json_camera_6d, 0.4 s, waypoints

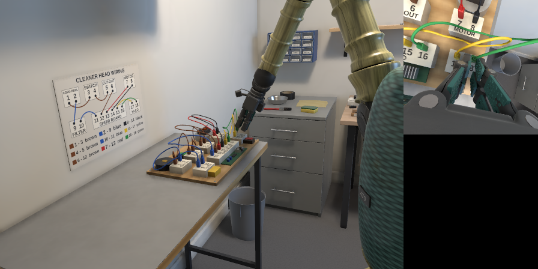R 175 -41 1432, -33 81 48, 46 -31 83, 11. Camera 499, -6 -95 -31
{"arm": {"position": [0.175, -0.041, 1.432], "rotation": [-0.824, -0.496, 0.275, 0.462, -0.305, 0.833], "gripper": 0.011}}

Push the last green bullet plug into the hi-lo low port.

{"arm": {"position": [0.176, -0.031, 1.436], "rotation": [-0.801, -0.547, 0.244, 0.456, -0.292, 0.841], "gripper": 0.000}}
